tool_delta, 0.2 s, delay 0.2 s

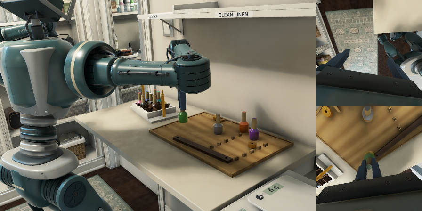R 62 355 1037, 0 100 -1, 16 -1 -99, 15. L -494 252 1371, 0 100 0, 30 0 -95, 110. Base. Camera 483, -2 32 95, 100 8 0

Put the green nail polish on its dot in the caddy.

R456409491500500500485 L500500500 B500500500
